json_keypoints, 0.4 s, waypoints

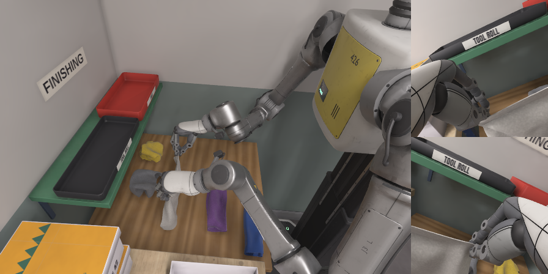R 561 -36 262, 31 20 -93, 95 -10 29, 0, tips 17 43 135, 25 53 135, 7 52 136, -11 52 131. L 561 141 262, 31 -20 -93, -95 -11 -29, 0, tips 18 -46 133, 25 -60 135, 6 -58 135, -11 -54 131. Base. Camera 437 574 885, 3 -75 -66, -100 -8 4
{"right": {"points": [524.4, -59.1, 373.5, 551.6, -34.6, 258.8, 570.7, -36.5, 264.6], "thumb": [17.2, 43.0, 135.2], "index": [25.5, 53.3, 135.5], "middle": [6.9, 52.3, 136.2], "ring": [-11.1, 51.5, 131.5]}, "left": {"points": [523.9, 164.5, 373.7, 551.6, 139.5, 259.2, 570.6, 141.6, 265.1], "thumb": [17.9, -45.9, 133.1], "index": [25.4, -59.6, 135.1], "middle": [6.5, -57.7, 135.3], "ring": [-11.1, -53.8, 130.9]}, "base": [0.0, 0.0, 0.000]}

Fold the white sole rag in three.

{"right": {"points": [521.6, -59.8, 391.1, 549.9, -35.6, 276.5, 569.2, -37.1, 282.8], "thumb": [19.8, 63.8, 127.7], "index": [21.9, 41.5, 131.1], "middle": [5.9, 46.0, 132.9], "ring": [-11.1, 51.8, 131.5]}, "left": {"points": [524.0, 170.6, 362.9, 549.8, 132.5, 251.6, 568.9, 135.3, 256.9], "thumb": [18.9, -58.9, 128.1], "index": [23.5, -50.5, 131.4], "middle": [5.9, -53.1, 133.1]}}
